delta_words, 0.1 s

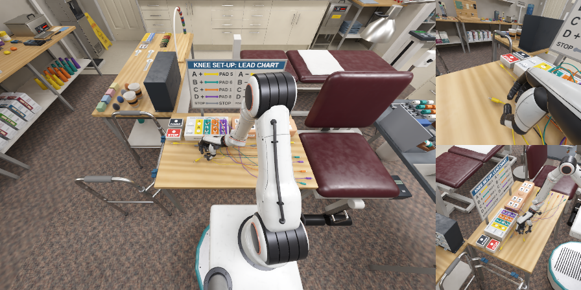R -88 831 509, -37 89 -26, -59 0 81, 2, tips 24 49 155, 25 85 157, 9 61 105, -14 57 94, -30 55 84. Base. Head 0 54. Camera 864, 0 81 58, 100 0 0

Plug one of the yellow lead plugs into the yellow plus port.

R left 6 down 4 near 2 tipaway 0 close 1t500499500i500500500m500500500r500500500l500500500 B500500500
